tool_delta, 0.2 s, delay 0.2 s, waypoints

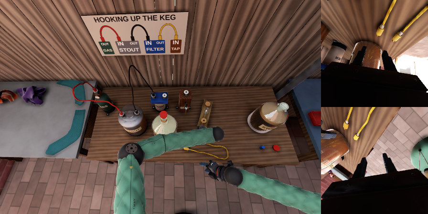R 218 1005 77, -46 85 26, 59 52 -62, 46. L 155 1024 277, -60 79 15, -18 6 -98, 46. Base. Camera 1125, -5 89 44, 100 5 0

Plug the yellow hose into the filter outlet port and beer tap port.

R499503503499498504500 L506502508497497506500 B500500500
